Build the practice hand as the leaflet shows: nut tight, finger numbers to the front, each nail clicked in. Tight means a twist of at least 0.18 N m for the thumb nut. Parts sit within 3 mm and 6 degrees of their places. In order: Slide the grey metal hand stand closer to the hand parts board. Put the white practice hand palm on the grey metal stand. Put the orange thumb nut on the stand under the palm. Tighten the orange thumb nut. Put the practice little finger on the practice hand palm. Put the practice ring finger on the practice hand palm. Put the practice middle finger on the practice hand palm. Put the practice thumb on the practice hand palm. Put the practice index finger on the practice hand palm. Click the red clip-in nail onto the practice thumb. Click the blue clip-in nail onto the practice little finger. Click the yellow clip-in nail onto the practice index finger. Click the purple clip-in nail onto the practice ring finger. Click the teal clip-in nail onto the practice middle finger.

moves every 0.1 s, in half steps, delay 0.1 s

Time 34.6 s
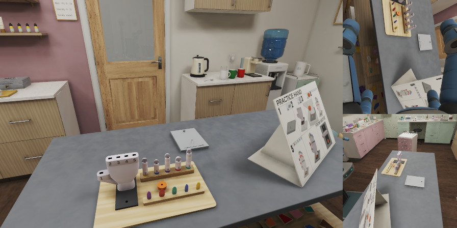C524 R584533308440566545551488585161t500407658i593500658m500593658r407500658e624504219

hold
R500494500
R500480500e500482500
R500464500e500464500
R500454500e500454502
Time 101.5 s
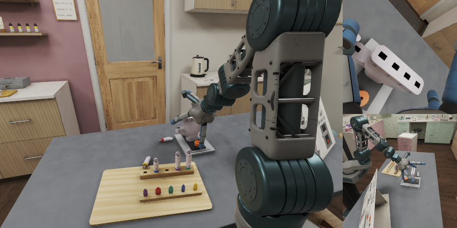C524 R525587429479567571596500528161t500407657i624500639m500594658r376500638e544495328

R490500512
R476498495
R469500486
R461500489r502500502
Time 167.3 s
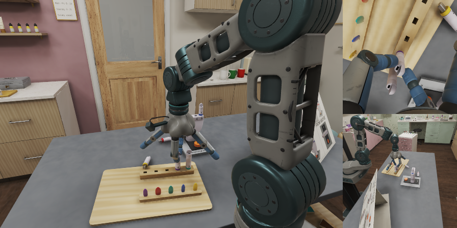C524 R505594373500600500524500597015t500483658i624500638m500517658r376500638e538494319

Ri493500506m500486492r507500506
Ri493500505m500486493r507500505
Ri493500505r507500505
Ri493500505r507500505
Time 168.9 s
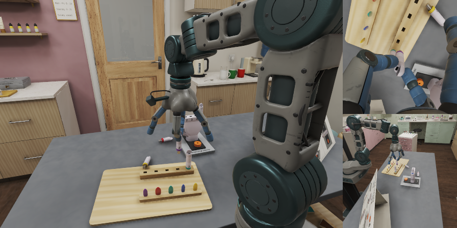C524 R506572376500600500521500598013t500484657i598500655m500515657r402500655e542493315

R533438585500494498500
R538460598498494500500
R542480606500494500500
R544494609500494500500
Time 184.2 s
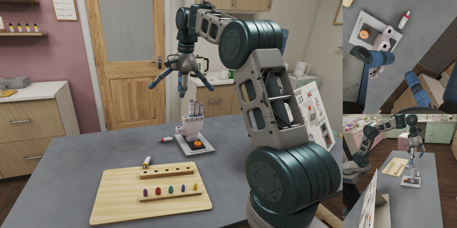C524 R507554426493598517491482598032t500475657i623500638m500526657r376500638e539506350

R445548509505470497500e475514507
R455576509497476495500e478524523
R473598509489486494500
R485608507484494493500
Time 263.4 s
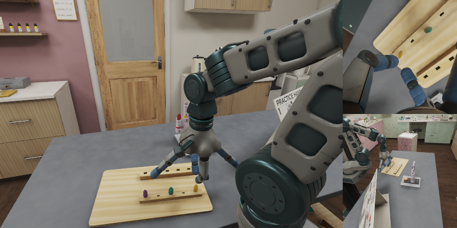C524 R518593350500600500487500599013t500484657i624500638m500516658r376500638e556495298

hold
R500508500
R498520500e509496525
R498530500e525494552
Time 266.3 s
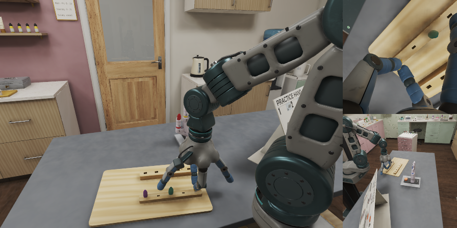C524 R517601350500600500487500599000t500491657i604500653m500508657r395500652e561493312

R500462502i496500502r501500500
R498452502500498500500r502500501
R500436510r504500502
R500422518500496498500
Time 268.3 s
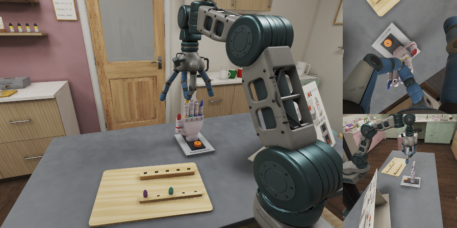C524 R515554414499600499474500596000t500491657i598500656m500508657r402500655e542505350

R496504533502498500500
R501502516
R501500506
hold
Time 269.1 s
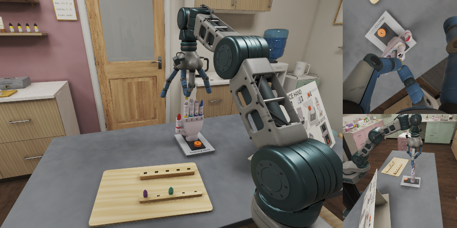C524 R515554422500600500472500596000t500491657i598500656m500508657r402500655e539513359

R498508500
R500510500
R500512500
R500512500
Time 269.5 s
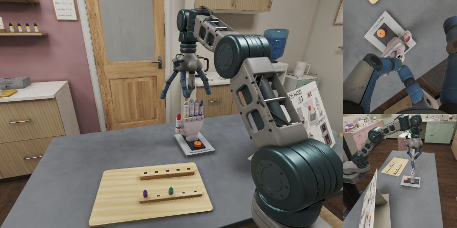C524 R515556422500600500472500596000t500491657i598500656m500508657r402500655e540512358

R500510500
R500506500
R500506502
R500506502
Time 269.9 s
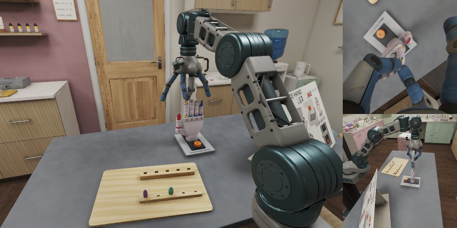C524 R515558422500600500472500596000t500491657i598500656m500508657r402500655e540512357

R500508500
R500508500
hold
hold
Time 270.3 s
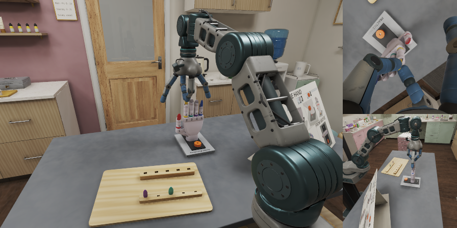C524 R515560423500600500472500596000t500491657i598500656m500508657r402500655e540511357

hold
hold
R500502500
R500506500
R500510498
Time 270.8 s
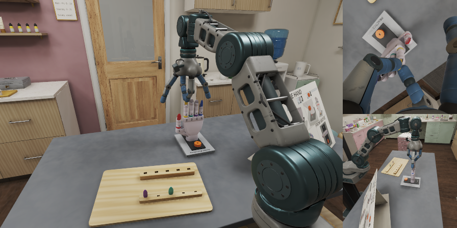C524 R514560423500600500472500596000t500491657i598500656m500508657r402500655e540511357

R500512500
R500514500
R500518502498502498500
hold
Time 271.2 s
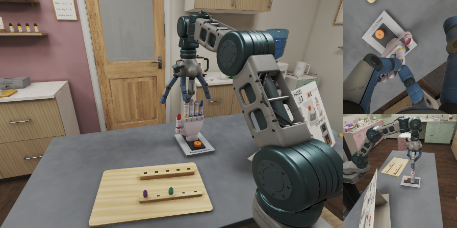C524 R515560422499600501472499596000t500491657i598500656m500508657r402500655e540511356

hold
hold
R498508502t500510494m500483490r501500500
R500502502t500504498m500494497r501500500
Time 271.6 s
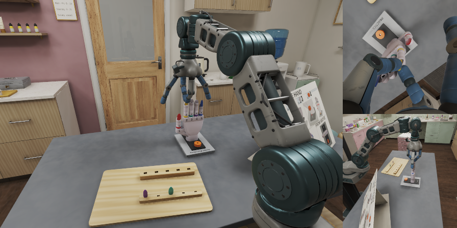C524 R515561422500600501473499596000t500491657i598500656m500508657r402500655e540511357

R500502500t500499500m500501500r499500500
R500500500t500497500m500503500r499500500
R500494500t500495500m500504500
R498486500m500504500
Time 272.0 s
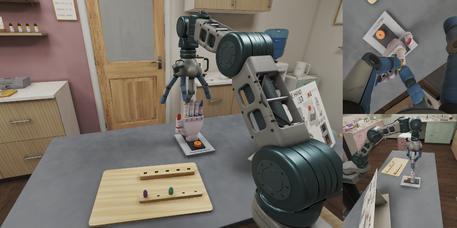C524 R515560422500600500473500596003t500488657i598500656m500510657r402500655e540511357

R496474491t500498500i506500497m500504500r494500497
R491466477t500499500i516500491m500503500r485500491
R481466455500502500500i518500489r485500491
R471472435500504500500i517500489r486500490
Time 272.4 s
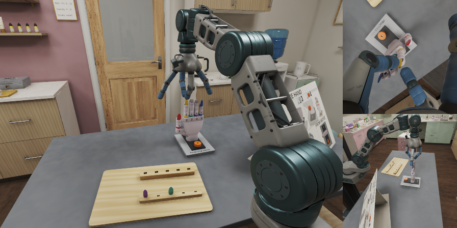C524 R513555419500600500473500596010t500485657i607500651m500515657r393500650e539511356

R463478418t500499500i512500491m500501500r489500492
R459482408500502500500i508500493r491500493
R456488403498504500500r494500495
R456492403498504500500t500500501r496500496
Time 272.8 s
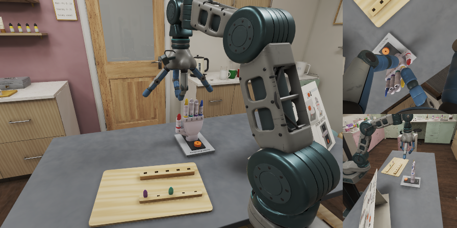C524 R505551402500600501476499597012t500484657i622500640m500516657r379500641e540501342

R456496403
R458498402498502498500i501500499
R458502402498504498500r499500500
R458508404500504498500
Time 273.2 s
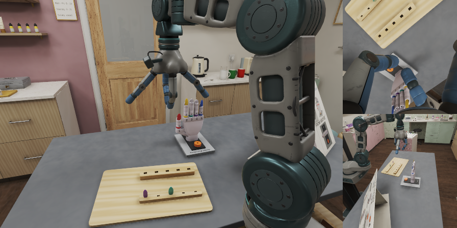C524 R496550381500600500478500598013t500484658i624500639m500516657r376500638e540496326

R460518410500504500500
R460526414
R463540420498502500500
R464554422498504500500
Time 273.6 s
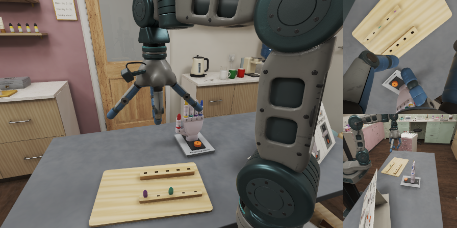C524 R488555363500600501481499598012t500484658i624500638m500516657r376500638e541494315

R468570431498504500500
R474582442498504500500
R482592459498504502500
R488596470500504502500
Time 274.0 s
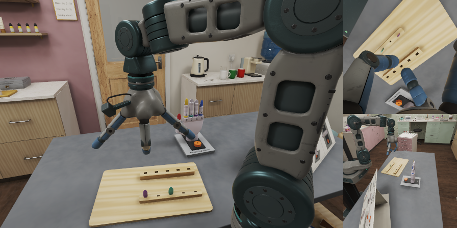C524 R481571349501600500484500599012t500484658i624500638m500516657r376500638e540493309

R492588479
R496578489500502500500
R499562496
R500548498500502502500
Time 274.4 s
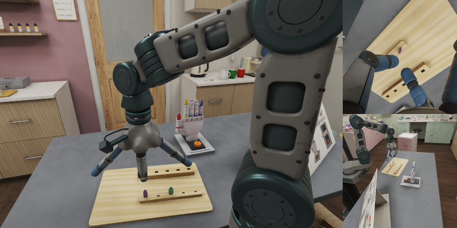C524 R480589345501600500486500599012t500484658i624500638m500516657r376500638e536494310

R500526500
hold
R500500502
hold
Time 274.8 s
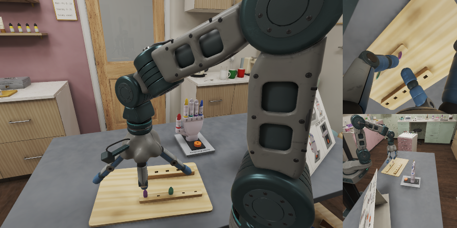C524 R480593345500600500487500599012t500484658i624500638m500516657r376500638e534494311

hold
R500520500
R500542500
R502548498
R500538500
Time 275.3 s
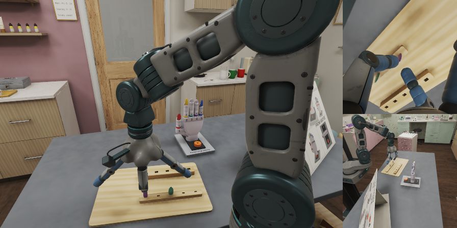C524 R480598345500600500487500599012t500484658i624500638m500516657r376500638e532494313

R502520500500500500500
hold
R500500500
Rt500506500m500496501
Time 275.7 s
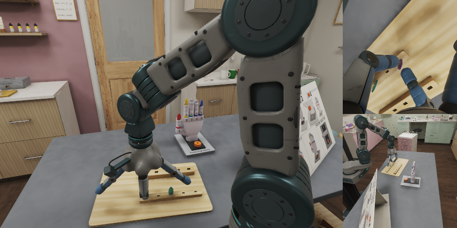C524 R480603345500600500487500599012t500484658i624500638m500516657r376500638e529495314

hold
Rt500506500m500495500
Rt500506499m500494499
Rm500494499
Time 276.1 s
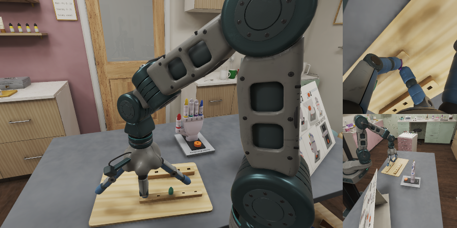C524 R480603345500600500487500599003t500490658i624500638m500512658r376500638e529495314

Rt500503498m500494497
Rt500508495i497500502m500487492r503500503
Rt500513492i494500505m500480487r506500506
Rt500514491i493500506m500479486r507500506
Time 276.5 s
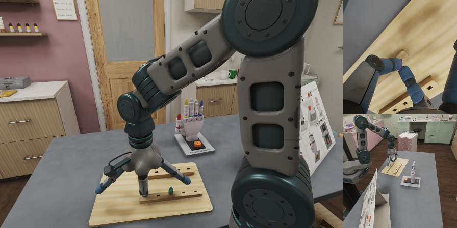C524 R480603345500600500487500599000t500492658i623500639m500510658r377500639e529495314

Ri493500505r508500506
R500496500i493500505r507500506
R500490500i493500505m500480487r507500505
R500482500i493500505r507500505
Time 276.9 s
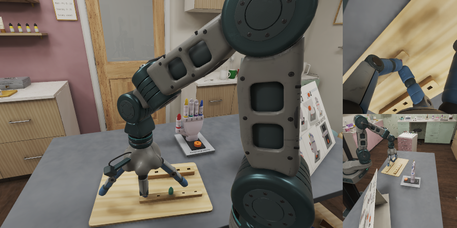C524 R480603345500600500487500599000t500493657i614500646m500509657r386500646e530495314

R500476500i493500505
R502468500i493500504r505500503
R502458502i493500504
R503444505500498500500
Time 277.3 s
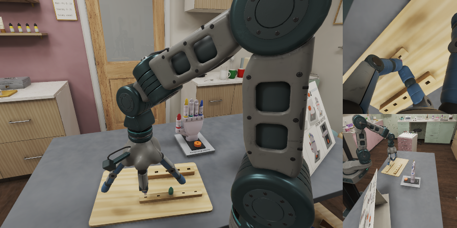C524 R480598345500600500487500599000t500493657i606500651m500509657r393500651e532494313

R506430511t500513493i494500503r503500501
R510418520500496500500
R519412533i496500502r504500502
R526412548500496498500r505500503
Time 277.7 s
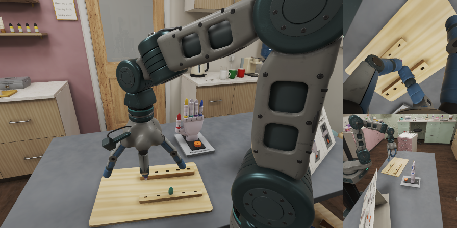C524 R481583347499600500485500599000t500493657i599500655m500509657r397500653e538494310

R534418558500496498500
R540430569500496498500
R544440577500496498500
R548450584500496500500
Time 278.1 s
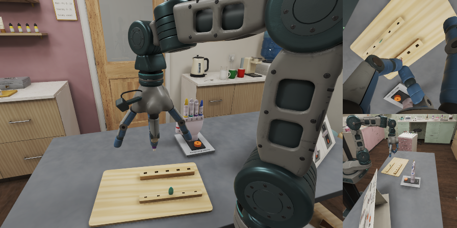C524 R488566358500600500482500598000t500493657i597500656m500509657r401500656e543494312

R550460588500496500500
R553468591500496500500
R553476593500496498500
R553482593
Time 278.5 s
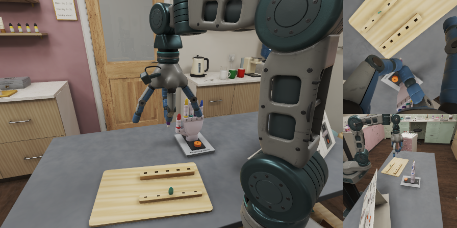C524 R498557376499600500479500598000t500493657i597500656m500509657r402500656e544494320

R553486593500498500500
R553490593500496500500
R553494593e497522566
R551496592500496502500
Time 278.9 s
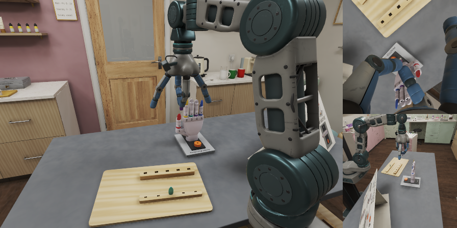C524 R509553396500600499476501597000t500493657i597500656m500509657r402500656e544497334

R551498592
R550500586502498500500
R546504576502498500500
R535502560502498500500
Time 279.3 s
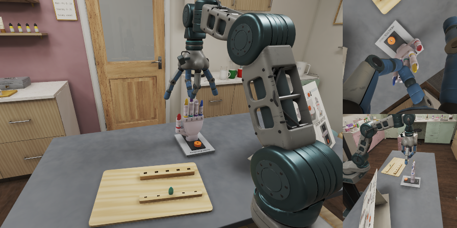C524 R520553415500600499474501597000t500493657i597500656m500509657r402500656e544504349

R526500546
R516500531
hold
R501500504
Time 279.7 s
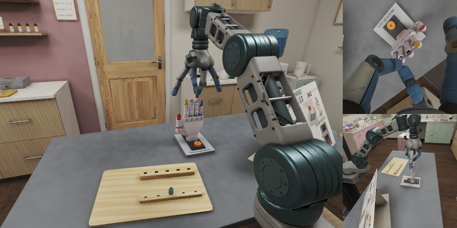C524 R526553425500600499473501596000t500493657i597500656m500509657r402500656e545513360

hold
hold
hold
R500502498
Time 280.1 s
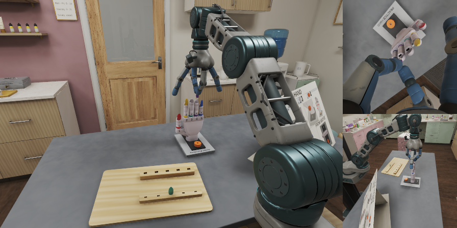C524 R526553425500600500473500596000t500493657i597500656m500509657r402500656e545513361

R500504498
R498506500
R498510500
R500512500
